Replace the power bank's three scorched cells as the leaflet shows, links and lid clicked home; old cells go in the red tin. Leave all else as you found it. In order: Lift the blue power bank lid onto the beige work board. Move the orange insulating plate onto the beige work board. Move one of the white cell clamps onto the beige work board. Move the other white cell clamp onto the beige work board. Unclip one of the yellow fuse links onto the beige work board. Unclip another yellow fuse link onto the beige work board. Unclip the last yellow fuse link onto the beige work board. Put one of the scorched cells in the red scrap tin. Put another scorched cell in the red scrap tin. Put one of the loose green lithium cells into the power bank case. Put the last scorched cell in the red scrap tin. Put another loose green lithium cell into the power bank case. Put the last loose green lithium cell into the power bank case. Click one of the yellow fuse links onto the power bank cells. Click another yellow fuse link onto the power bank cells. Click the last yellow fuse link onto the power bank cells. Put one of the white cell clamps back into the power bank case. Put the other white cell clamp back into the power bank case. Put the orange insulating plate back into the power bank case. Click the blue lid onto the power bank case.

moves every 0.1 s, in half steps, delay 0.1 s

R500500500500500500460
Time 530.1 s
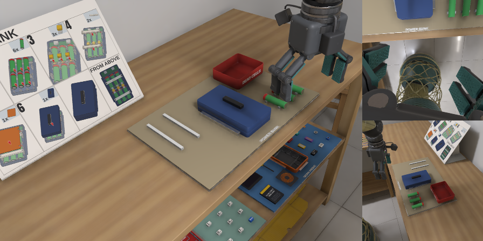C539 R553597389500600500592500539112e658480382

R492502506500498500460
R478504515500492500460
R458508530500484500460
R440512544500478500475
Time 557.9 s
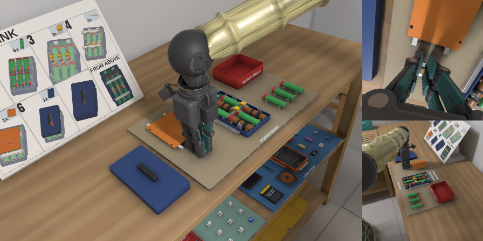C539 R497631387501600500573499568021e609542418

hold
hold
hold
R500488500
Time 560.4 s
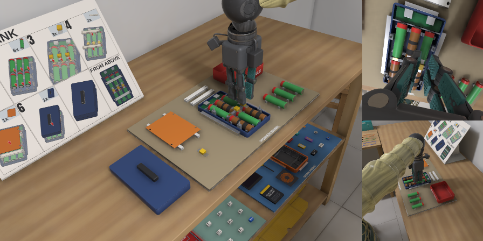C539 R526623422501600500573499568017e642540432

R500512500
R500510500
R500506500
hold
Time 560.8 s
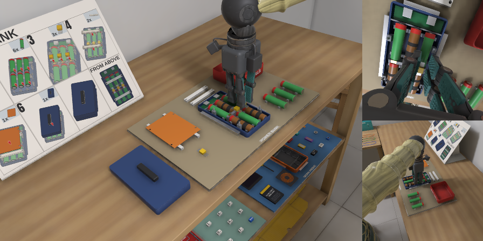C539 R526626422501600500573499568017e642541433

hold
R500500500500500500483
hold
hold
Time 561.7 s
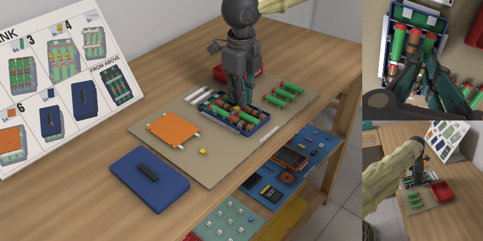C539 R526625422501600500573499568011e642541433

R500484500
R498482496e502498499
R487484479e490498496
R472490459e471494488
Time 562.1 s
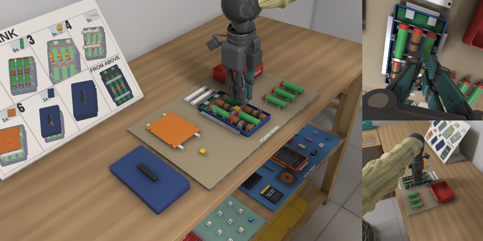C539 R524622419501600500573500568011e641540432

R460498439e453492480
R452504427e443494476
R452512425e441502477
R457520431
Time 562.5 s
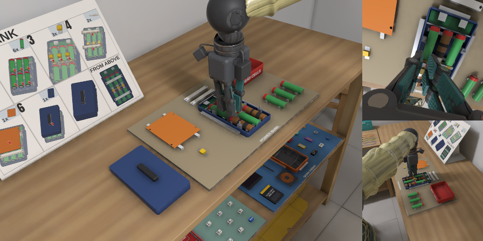C539 R515623406501600500573499568011e630539427

R468528448
R480530467
R491528484
R498522496
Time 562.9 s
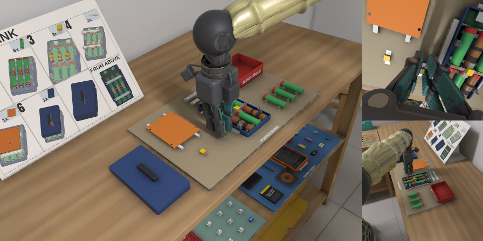C539 R510629398501600500573499568011e622540425

R500514500
R500510500500500500510e500512504
R500506500500500500509
hold
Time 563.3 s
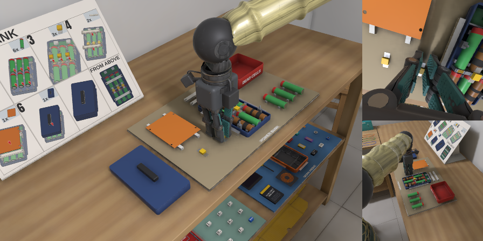C539 R510632398501600500573499568021e622542425

hold
hold
hold
hold
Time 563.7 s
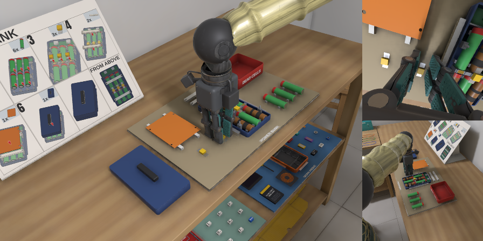C539 R510632398501600500573499568020e622542425

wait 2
R500488500
R501474502
R509456518
R522450538e537484511
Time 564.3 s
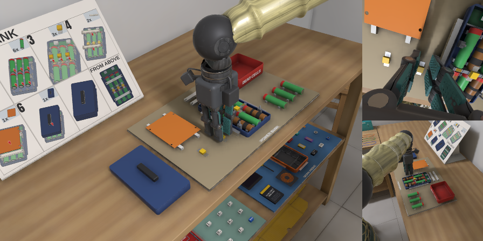C539 R510626400501600500573499568020e624539425

R537460565e552494522
R546480580e558500526
R538500571e549506523
R526512548e528512516
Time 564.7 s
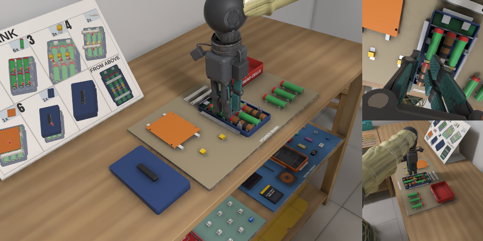C539 R519621415501600500573500568020e635539430

R512512523
hold
hold
hold
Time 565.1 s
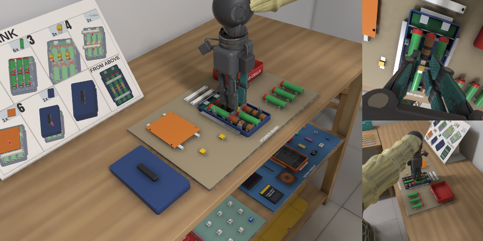C539 R520623418501600500573500568020e637540431

R502504499
R503510501
R500512500
R500512500500498500500
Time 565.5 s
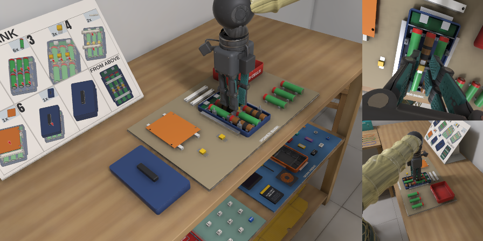C539 R521624418501600500573499568020e637541431

R500510500
R500506500
hold
R499502498500500500480
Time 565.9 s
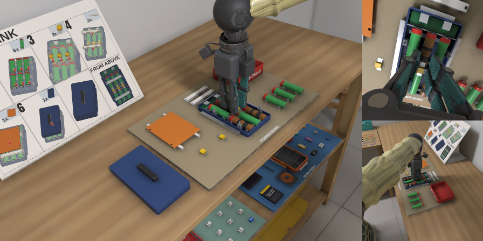C539 R521626418501600500572499569020e637541431

hold
R500500500
hold
hold
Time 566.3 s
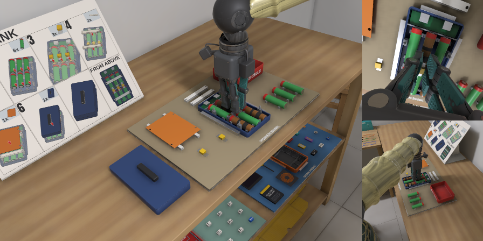C539 R521626418501600500572499569011e637541431

hold
hold
R500494500
R500490500
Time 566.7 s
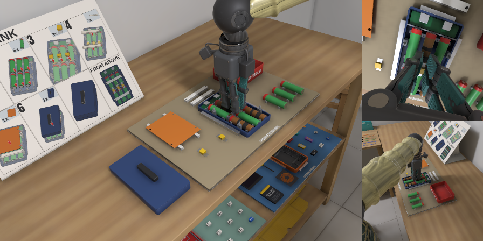C539 R521625418501600500572499569011e637541431

R500486500
R498482494
R486484476e486496493
R471494456e467500488
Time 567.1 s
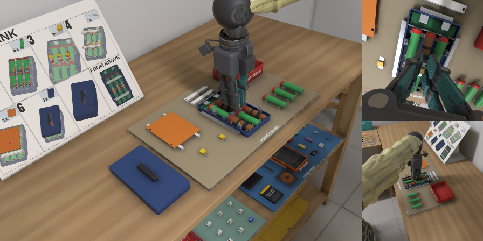C539 R520622416501600500572500569011e636539430

R457502438e450498479
R451504427e442496474
R449510424500502500500e438500471
R453518428e441504472
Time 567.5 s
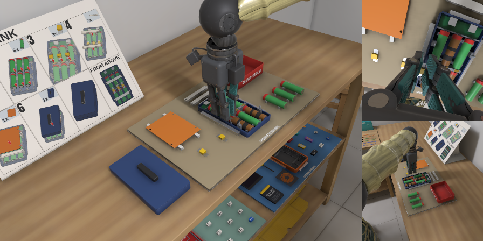C539 R509623401501600500573499569011e624539425

R464526445e455510480
R477528464e469512489
R489526485e486512497
R497522497e494512502
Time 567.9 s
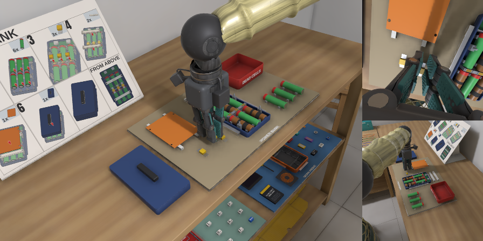C539 R504629393501600500573499568011e616541422

R500516500
R500510500500500500510
R500504500500500500509
hold
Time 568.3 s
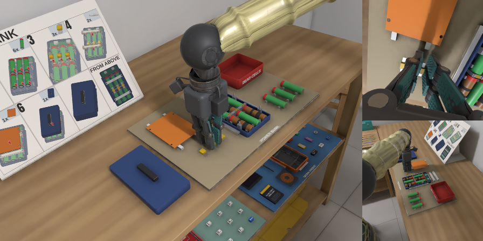C539 R503632393501600500573499568021e615543422

hold
hold
hold
R502488499
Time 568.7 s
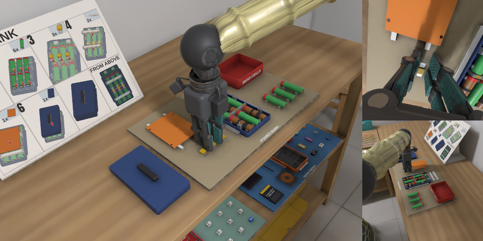C539 R503631393501600500573499568020e615543422

R504476498500500500480
R522468500
R544468501e542478513
R568472502e563476522
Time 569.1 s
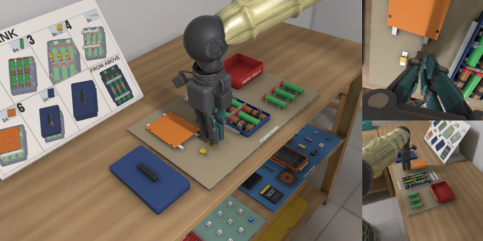C539 R510625393501600500573499568000e621538423

R585482502e577476524
R593490500e582478525
R590496502e579484524
R574502502e564490519
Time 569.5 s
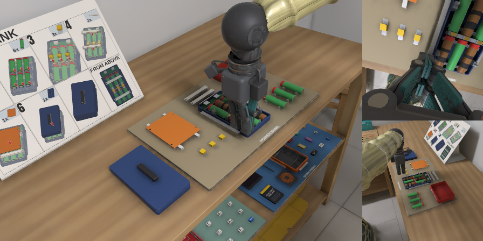C539 R527623393500600500573500568000e638533428

R556510500499498498500e547496513
R529518503e521504509
R508526503e500512506
R497524503
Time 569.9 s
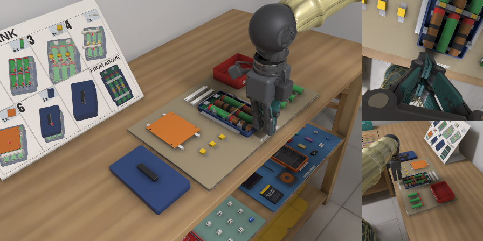C539 R535627393501600500572499569000e644534430

R494516502
hold
hold
hold
R492500508
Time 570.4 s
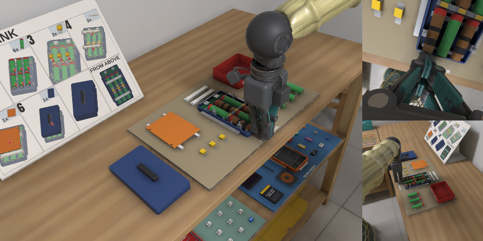C539 R534629394501600500572499569000e643535430

R486498514
R489494511
R489490511
R489488511
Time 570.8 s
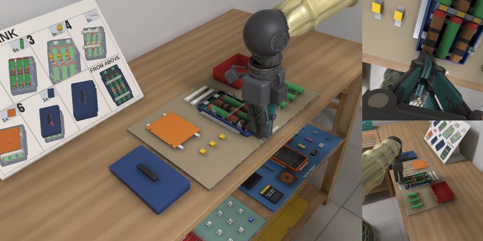C539 R533627394502600499572499569000e642535430

R491486510e504498500
R491486510
R493488509
R499492503
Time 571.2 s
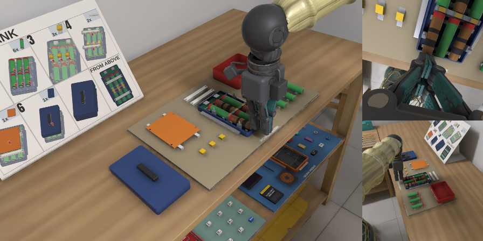C539 R533625395503600498572499569000e643534430

R507504495503502503517
R507508495
hold
hold
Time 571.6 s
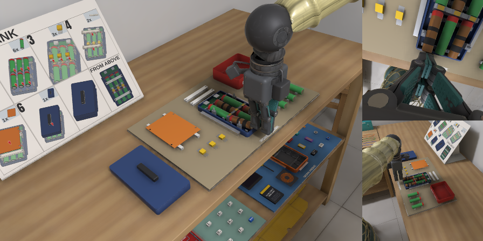C539 R534625394501600500573499568000e643533429

R499500498
hold
hold
hold
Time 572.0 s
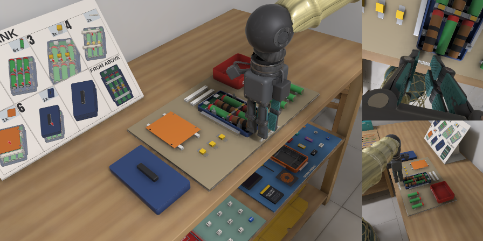C539 R534625394501600500573499569023e643533429

R497500503
R485500515
R474502526e486516503
R480508519
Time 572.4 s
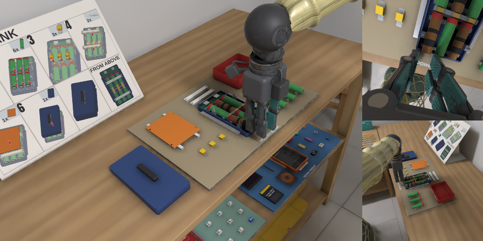C539 R532625396501600500573499569023e642535430

R494512507
R500508500
R499504498
hold
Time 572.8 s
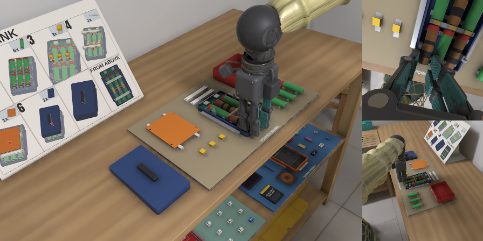C539 R530627398501600500573499569023e641536430

hold
R500502500500500500486
hold
hold
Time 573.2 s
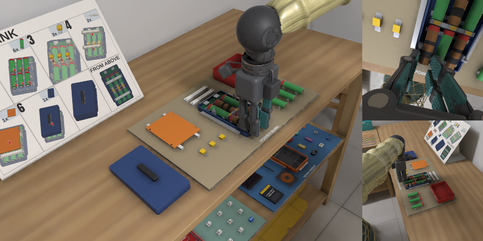C539 R530627398501600500573499568017e641536430

hold
hold
hold
R500496500
R500490500
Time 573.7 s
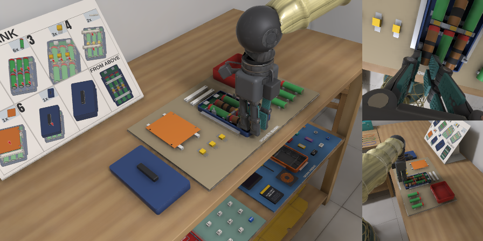C539 R530627398501600500573499569017e641536430

R500480500
R499474498
R499468498e508492499
R502466504
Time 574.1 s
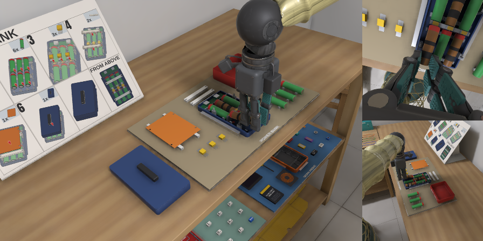C539 R530621398501600500573499569017e642534429

R502468525
R502470547500498500500
R504478572e525510513
R505486591e527520517
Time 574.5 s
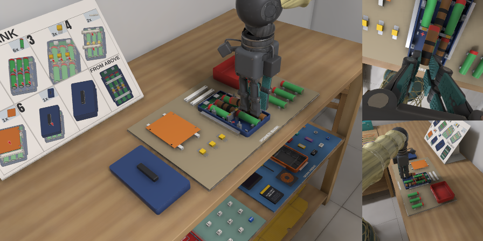C539 R531615410501600500572499569017e646533430

R504494598e524520516
R504496598e519518514
R506498597502498499500e516520513
R506502597e512522512
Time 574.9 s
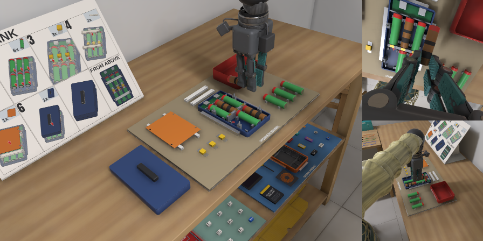C539 R532615429501600499572499570017e650538433

R503506592e509522511
R504510583
R502514562503498501500
R502514540
